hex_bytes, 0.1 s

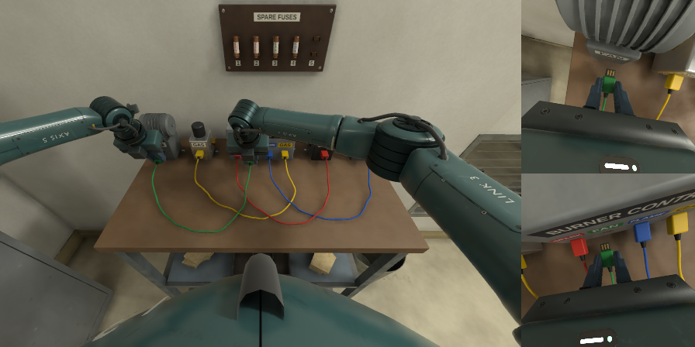R -32 428 478, 1 93 36, 100 0 -1, 21. L -326 420 478, 1 93 36, 100 -1 0, 21. Base. Head 0 46. Camera 473, 0 72 70, 100 0 0

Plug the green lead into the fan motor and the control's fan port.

824817811800800800FFF8257E68117C07E3808FFB800800800800800
